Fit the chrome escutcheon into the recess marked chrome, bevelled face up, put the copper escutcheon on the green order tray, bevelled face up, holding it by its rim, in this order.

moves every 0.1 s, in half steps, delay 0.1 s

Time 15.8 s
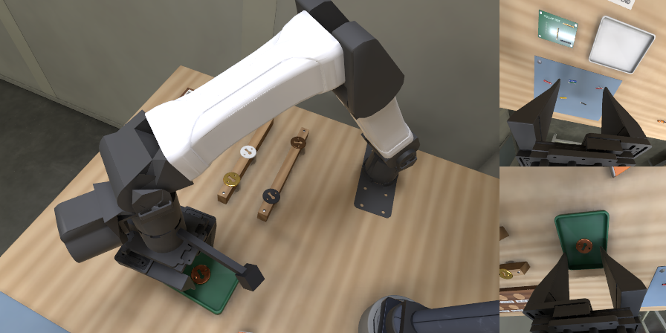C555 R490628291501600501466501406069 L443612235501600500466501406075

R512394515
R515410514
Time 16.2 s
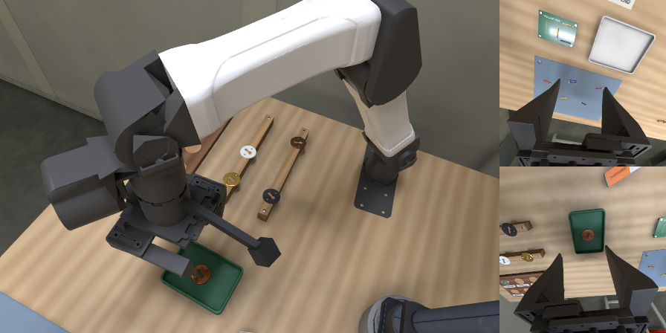C555 R492614293499600500466500406075 L443612235501600500466501406075

hold
R497484505500500504500
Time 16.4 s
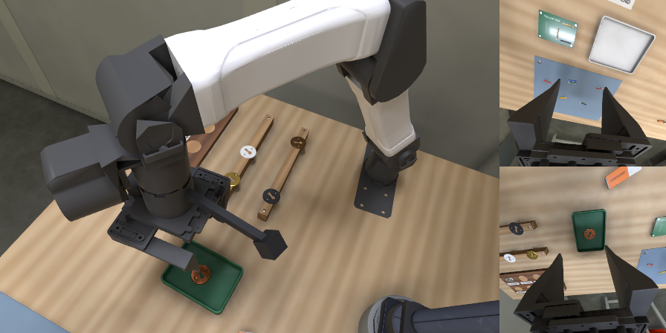C555 R493610294499600500466500406075 L443612235501600500466501406075

hold
hold
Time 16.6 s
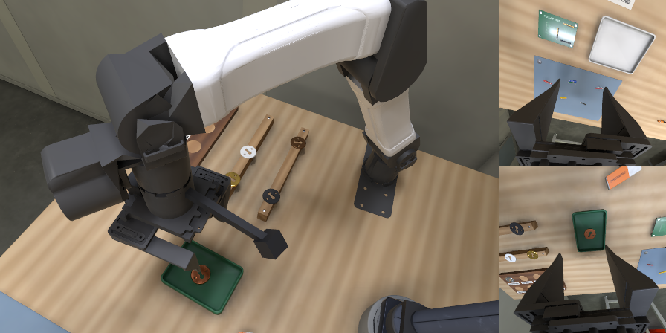C555 R493610294499600500466500406075 L443612235501600500466501406075

hold
hold
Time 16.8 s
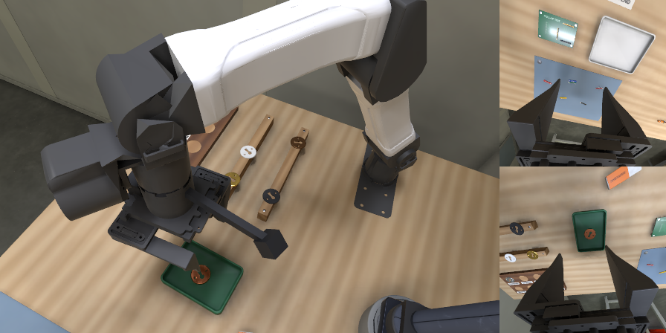C555 R493610294499600500466500406075 L443612235501600500466501406075

hold
hold
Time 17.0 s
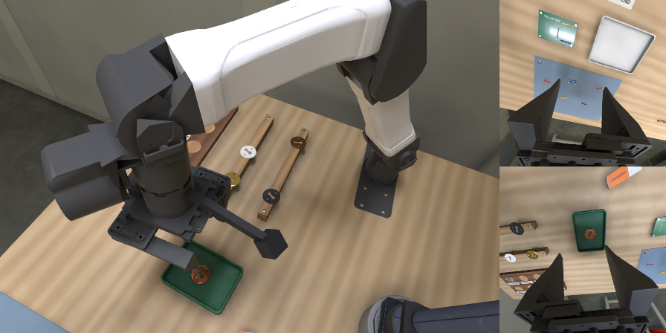C555 R493610294499600500466500406075 L443612235501600500466501406075

hold
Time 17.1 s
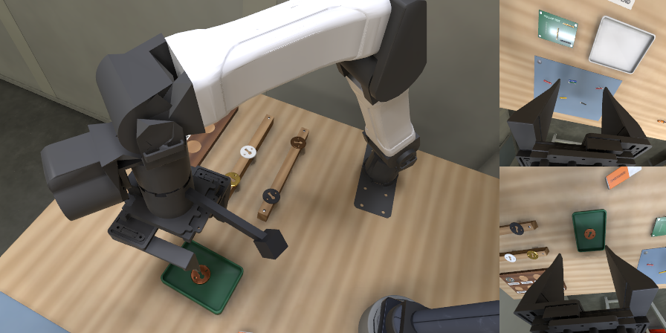C555 R493610294499600500466500406075 L443612235501600500466501406075

hold
hold
hold
hold
hold
hold
hold
hold
hold
hold
hold
hold
hold
hold
hold
hold
hold
hold
hold
hold
hold
hold
hold
hold
hold
hold
hold
hold
hold
hold
hold
hold
hold
hold
hold
hold
hold
hold
hold
hold
hold
hold
hold
hold
hold
hold
hold
hold
hold
hold
hold
hold
hold
hold
hold
hold
hold
hold
hold
hold
hold
hold
hold
hold
hold
hold
hold
hold
hold
hold
hold
R498486503
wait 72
done
